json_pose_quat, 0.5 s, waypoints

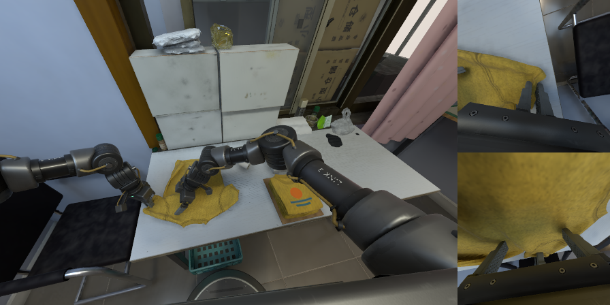R 476 185 18, -5 57 -82, -100 -9 0, 108. L 471 310 14, -4 -10 -99, 38 92 -10, 10. Base. Camera 130 -8 650, 70 -7 -71, -9 -100 0
{"right": {"position": [0.476, 0.185, 0.018], "rotation": [0.202, -0.706, 0.642, 0.222], "gripper": 0.108}, "left": {"position": [0.471, 0.310, 0.014], "rotation": [0.008, -0.196, -0.979, 0.051], "gripper": 0.010}, "base": [0.000, 0.000, 0.000]}

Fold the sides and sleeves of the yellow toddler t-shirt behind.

{"right": {"position": [0.476, 0.185, 0.017], "rotation": [0.201, -0.706, 0.642, 0.221]}, "left": {"position": [0.470, 0.306, 0.013], "rotation": [0.009, -0.196, -0.979, 0.052], "gripper": 0.007}}
